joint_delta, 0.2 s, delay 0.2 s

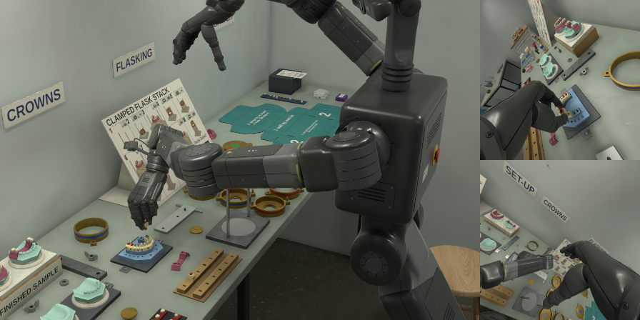R joints 128 4 -83 79 -91 98 -105, 432 72 510, 0 -1 -100, 100 0 0, 96, tips 15 -12 123, 21 106 124, 4 106 125, -13 107 122, -28 104 102. L joints 75 6 -88 50 52 -107 126, 566 143 83, -7 0 -100, -8 -100 0, 3, tips 15 -33 124, 16 -58 126, 6 -45 62, -10 -43 56, -22 -41 51. Torso joints 382. Base. Camera -288 1313 944, 40 -81 -43, -90 -44 0

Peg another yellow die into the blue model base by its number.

R500500501500500500500500 L487473496436486531485497t501488497i502512496m500500500r500500500l501501501
